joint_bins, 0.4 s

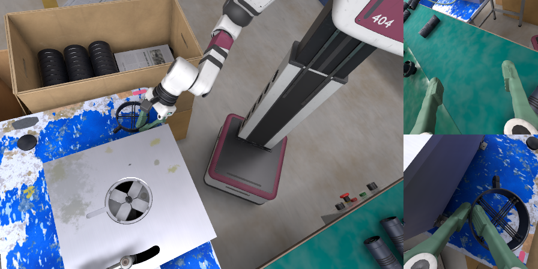R joints -21 22 95 -2 -44 -138, 317 -464 85, 51 -33 -80, -55 -84 0, 2. L joints 35 36 46 84 -83 74, 526 312 186, 27 -74 -62, -96 -16 -22, 100. Torso joints 827. Camera 604 -285 749, -45 -1 -89, -32 93 15

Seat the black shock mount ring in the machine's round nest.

130 147 192 140 59 142 1 129 128 126 128 128 127 255 128
